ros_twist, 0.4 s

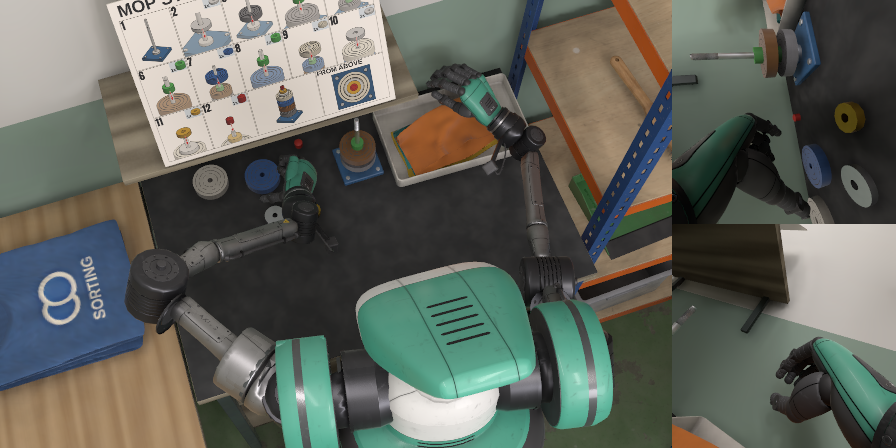R 710 -119 134, 62 71 -34, 27 21 94, 20, tips 15 29 124, 21 64 125, 4 65 125, -12 64 122, -28 67 109. L 576 224 75, 49 59 -64, -77 64 0, 68, tips 15 10 124, 15 -103 124, 6 -43 74, -10 -40 66, -22 -39 59. Base. Camera -278 143 1709, 41 -1 -91, -12 -99 -4

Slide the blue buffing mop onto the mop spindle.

right_twist: {linear: {x: 0.000, y: 0.000, z: 0.000}, angular: {x: 0.00, y: 0.00, z: 0.00}}
right_gripper: {position: 0.020}
right_thumb: {thumb_x: 0.000, thumb_y: 0.000, thumb_z: 0.000}
right_index: {index_x: 0.000, index_y: 0.000, index_z: 0.000}
right_middle: {middle_x: 0.000, middle_y: 0.000, middle_z: 0.000}
right_ring: {ring_x: 0.000, ring_y: 0.000, ring_z: 0.000}
right_little: {little_x: 0.000, little_y: 0.000, little_z: 0.000}
left_twist: {linear: {x: 0.043, y: 0.045, z: -0.034}, angular: {x: 0.01, y: 0.00, z: 0.03}}
left_gripper: {position: 0.068}
left_thumb: {thumb_x: 0.000, thumb_y: 0.000, thumb_z: 0.000}
left_index: {index_x: 0.000, index_y: 0.000, index_z: 0.000}
left_middle: {middle_x: 0.000, middle_y: 0.000, middle_z: 0.000}
left_ring: {ring_x: 0.000, ring_y: 0.000, ring_z: 0.000}
left_little: {little_x: 0.000, little_y: 0.000, little_z: 0.000}
cmd_vel: {linear: {x: 0.000, y: 0.000}, angular: {z: 0.000}}
